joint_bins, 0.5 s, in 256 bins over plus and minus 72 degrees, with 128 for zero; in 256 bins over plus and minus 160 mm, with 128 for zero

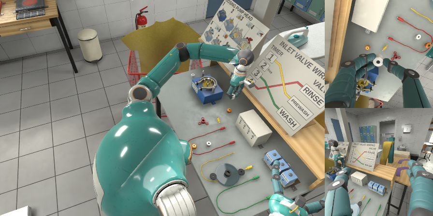R joints 11 66 62 138 94 -63 103, 375 -326 427, 88 47 -7, 48 -88 4, 126, tips 0 -75 146, 12 74 147, -12 74 147. L joints 105 60 -68 86 -79 100 -109, 529 198 209, 0 0 -100, -93 -36 0, 15, tips 0 17 145, 12 -15 147, -12 -16 147. Torso joints 457. Base. Camera -79 -435 1050, 21 61 -76, 94 -34 -1

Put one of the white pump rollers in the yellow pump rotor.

128 128 128 128 128 128 128 255 128 128 128 128 128 128 128 128 128 121 151 131 126 128 131 118 1 128 128 128 128 128 128 128 128 128 128 128 128 128
